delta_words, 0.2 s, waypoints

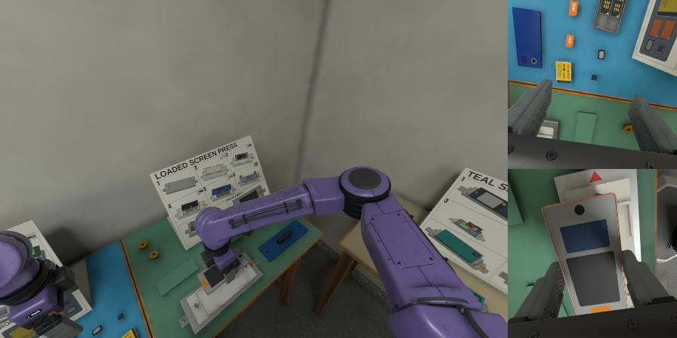R -93 594 280, 0 100 0, 63 0 -78, 67. L -394 496 145, 0 100 0, -64 0 77, 90. Base. Camera 673, 0 62 79, 100 0 0

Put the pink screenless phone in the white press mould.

R left 1 down 23 near 28 tipaway 0 close 10 L down 1 B500500500
